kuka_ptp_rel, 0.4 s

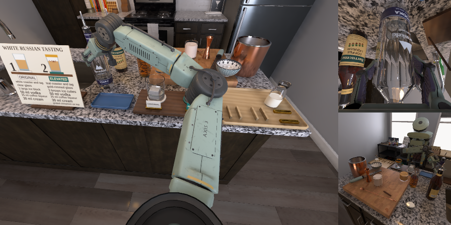R joints 17 101 -73 84 86 -56 18, 833 400 162, 46 66 -60, -82 58 1, 80. Torso joints 608. Base. Head 5 45. Camera 238 7 426, 70 6 -71, 9 -100 0

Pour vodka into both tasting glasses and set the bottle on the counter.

PTP_REL {A1 -0.35, A2 -0.79, A3 -0.57, A4 0.14, A5 -0.99, A6 0.58, A7 0.35}
GRIP(65.6)
